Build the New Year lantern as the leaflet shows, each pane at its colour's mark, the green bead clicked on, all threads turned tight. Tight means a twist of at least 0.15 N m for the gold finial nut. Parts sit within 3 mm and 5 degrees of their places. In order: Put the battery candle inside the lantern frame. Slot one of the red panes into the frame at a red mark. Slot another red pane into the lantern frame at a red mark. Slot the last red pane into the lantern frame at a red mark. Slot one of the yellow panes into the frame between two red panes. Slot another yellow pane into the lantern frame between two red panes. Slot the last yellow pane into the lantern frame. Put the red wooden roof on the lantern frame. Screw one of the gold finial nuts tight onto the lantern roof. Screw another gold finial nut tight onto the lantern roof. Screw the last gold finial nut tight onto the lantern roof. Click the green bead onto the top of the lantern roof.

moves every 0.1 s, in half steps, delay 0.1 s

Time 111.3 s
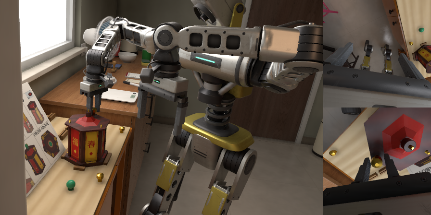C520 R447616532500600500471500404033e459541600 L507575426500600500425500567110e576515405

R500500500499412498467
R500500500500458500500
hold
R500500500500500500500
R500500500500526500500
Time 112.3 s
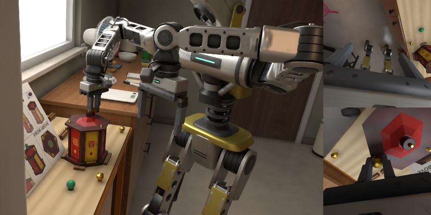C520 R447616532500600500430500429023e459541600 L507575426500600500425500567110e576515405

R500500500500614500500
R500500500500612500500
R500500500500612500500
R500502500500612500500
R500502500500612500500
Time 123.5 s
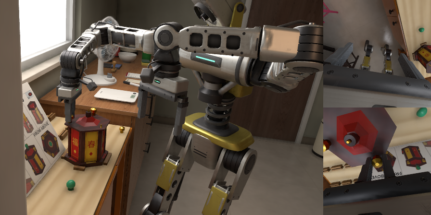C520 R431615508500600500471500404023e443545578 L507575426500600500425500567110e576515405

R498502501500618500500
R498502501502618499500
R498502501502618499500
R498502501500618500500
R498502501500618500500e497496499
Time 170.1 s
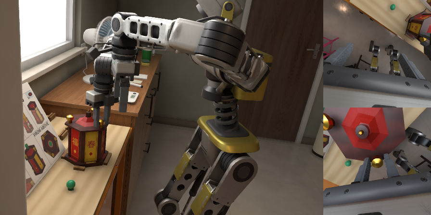C520 R459616505500600500549500587033e467545575 L480575456500600500476500597110e532518407

R500500500500388500500
R500500500500388500500
R500500500500388500500
R500500500500388500500e499490498
R500500500499388498500
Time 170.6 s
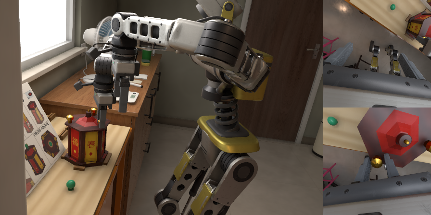C520 R459616505500600500447500585033e467545575 L479575456500600500476500597110e532518407

R500500500500386500500
R500500500500386500500
R500500500500388500500
R500500500500388500500
R500500500500388500500
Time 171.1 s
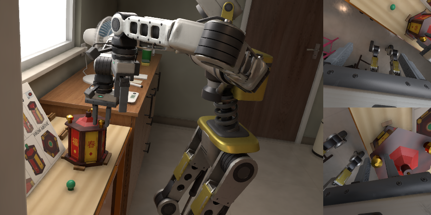C520 R459616505500600500400500494033e467545575 L479575456500600500476500597110e532519407

R500500500500388500500
R500500500500388500500
R500500500499388498500
R500500500500388500500e500494500
R500500500500388500500
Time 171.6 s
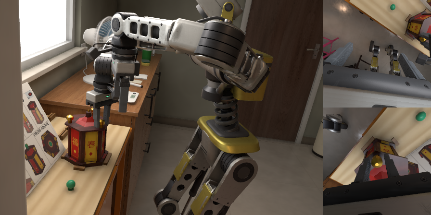C520 R459616505500600500457500410033e467545575 L479575456500600500476500597110e532518407

R500500500500394500467
R500502500500434500500
R500500500500478500500
hold
R500500500500508500500
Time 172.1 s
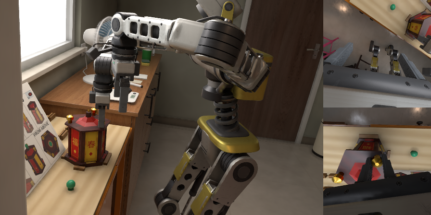C520 R459616505500600500517500402023e467545575 L480575456500600500476500597110e532518407

R500500500500548500500
R500500500500590500500
R500500500500608500500
R500500500500612500500
R500500500500612500500e499492498
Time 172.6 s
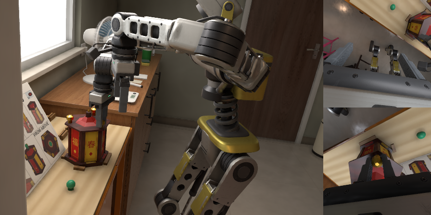C520 R459616505500600500452500412023e467545576 L479575456500600500476500597110e532518407

R500500500500612500500
R500500500500614500500
R500500500500614500500
R500500500500612500500
R499500498500612500500
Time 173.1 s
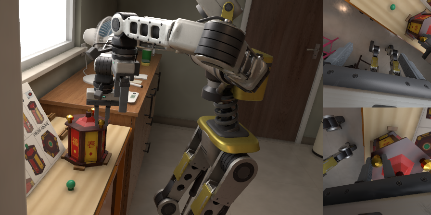C520 R460616505500600500400500500023e467545576 L480575456500600500476500597110e532518407

R497502499500612500500
R498502501500612500500
R498502501500614500500
R498502501500614500500
R498502501500612500500e500498500
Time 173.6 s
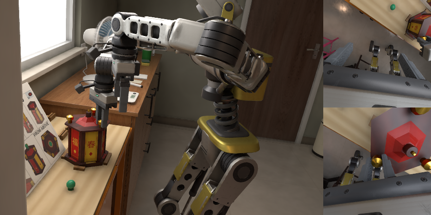C520 R460616505499600500452500588023e467546576 L480575456500600500476500597110e532518407

R498502501500612500500
R498502501500614500500
R498502501500614500500
R498502501500612500500e500500500
R498502501500612500500
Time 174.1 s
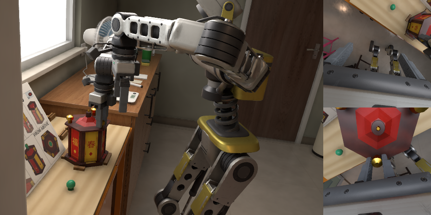C520 R460616505499600500554500584023e467546575 L480575456500600500476500597110e532518407

R498502501500612500500
R498502501500606500500
R499502503500568500500
R498502501500526500500
hold
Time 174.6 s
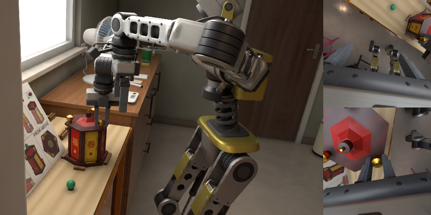C520 R460616505500600500598500519023e467546575 L480575456500600500476500597110e532518407

hold
R500502500500502500515
hold
hold
hold
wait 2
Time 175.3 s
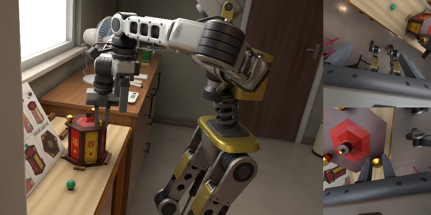C520 R459616505500600500599500517038e467546575 L480575456500600500476500597110e532518407

hold
hold
R500458500e500472504 Le500500500
R500420506500498500500e501450513
R508416529500496500500
R518434555499494498500
